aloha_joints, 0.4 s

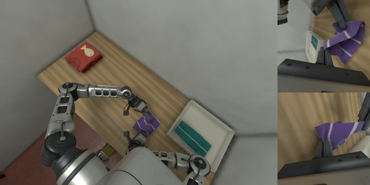R joints 68 8 -115 126 -159 93 42, 293 31 832, 57 17 -81, 82 -14 55, 4. L joints 44 50 -65 106 -68 47 -154, 388 47 899, -4 -86 -50, 1 50 -87, 3. Torso joints 419. Base. Camera 224 61 1653, 31 16 -94, 63 -77 8
[0.775, 0.871, -1.132, 1.851, -1.195, 0.828, -2.684, 0.03, 1.195, 0.144, -2.016, 2.192, -2.769, 1.626, 0.726, 0.03, 0.419, 0.000, 0.000, 0.000]

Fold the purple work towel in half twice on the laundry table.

[0.834, 0.775, -1.158, 1.787, -1.216, 0.914, -2.697, 0.04, 1.188, 0.148, -2.018, 2.197, -2.791, 1.631, 0.745, 0.00, 0.419, 0.000, 0.000, 0.000]
